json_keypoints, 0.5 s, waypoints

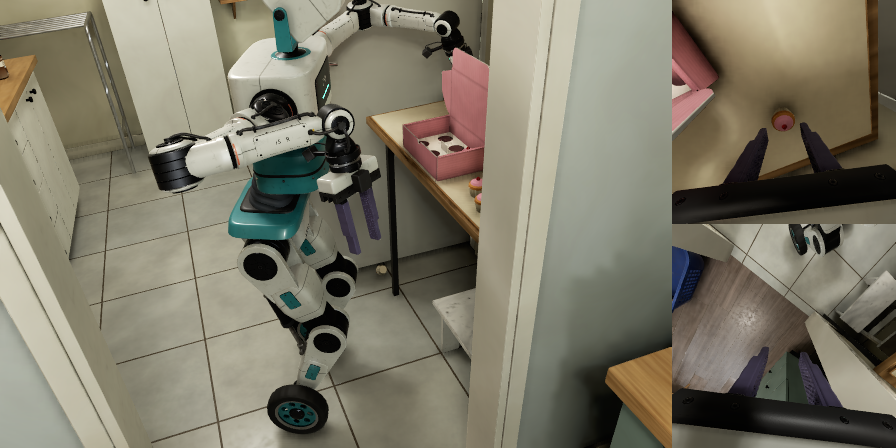R 283 -443 998, 17 -12 -98, 59 81 0, 52. L 547 422 960, 31 12 -94, -17 98 7, 55. Base. Camera 414 -1381 1679, -16 81 -56, 99 14 -9
{"right": {"points": [262.9, -428.8, 1115.1, 261.9, -472.3, 997.7, 304.4, -414.1, 997.8]}, "left": {"points": [509.9, 407.1, 1072.8, 540.5, 458.6, 962.3, 553.3, 384.6, 957.0]}, "base": [0.0, 0.0, 0.000]}

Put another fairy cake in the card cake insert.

{"right": {"points": [262.9, -428.8, 1115.2, 261.9, -472.4, 997.7, 304.4, -414.2, 997.9]}, "left": {"points": [528.4, 413.0, 1013.8, 559.1, 464.4, 903.2, 571.8, 390.3, 898.0]}}
